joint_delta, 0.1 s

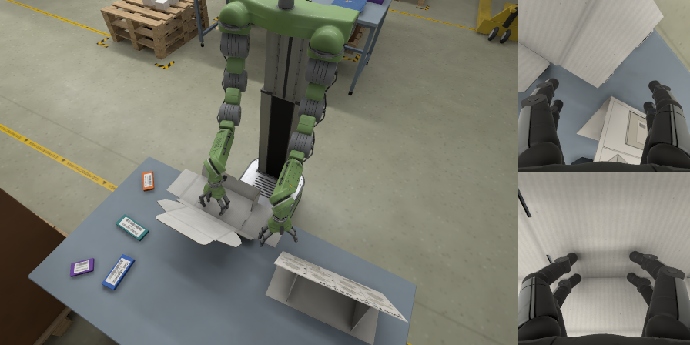R joints -19 11 37 48 28 -102 -39, 594 -36 821, 21 1 -98, 0 100 1, 75, tips 18 -46 147, 18 46 147, -18 45 146, -18 -45 146. L joints 9 17 34 50 34 -115 -25, 613 297 857, 12 9 -99, -58 81 0, 126, tips 18 74 147, 18 -74 147, -18 -73 146, -18 74 147. Torso joints 733. Base. Camera 1079 416 1959, -54 -25 -80, -46 89 2

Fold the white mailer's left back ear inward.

R497500482496483525491499t500503500i500502501m500500500r500500500 L491546468463475537510500t500500500i500500500m500499500r500500501 T499
